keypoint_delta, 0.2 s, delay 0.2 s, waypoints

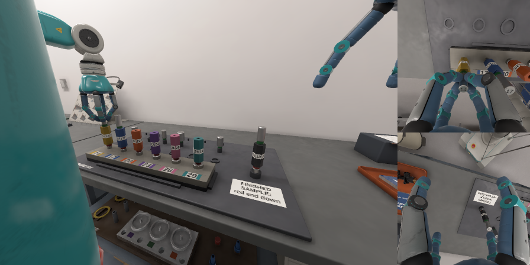R 231 -15 160, 0 100 0, -64 0 77, 126, tips 0 -73 123, 72 0 123, 0 72 123, -72 0 123. L -311 84 426, -1 100 -1, 89 1 46, 9, tips 0 11 123, 11 0 122, 0 -12 122, -11 0 122. Base. Head 50 18. Camera 1080, 0 30 95, 100 0 0

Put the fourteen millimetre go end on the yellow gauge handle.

R500500500 L500500500503501503495500499t500503500i503500500m500497500r497500500 B500500500 E497501
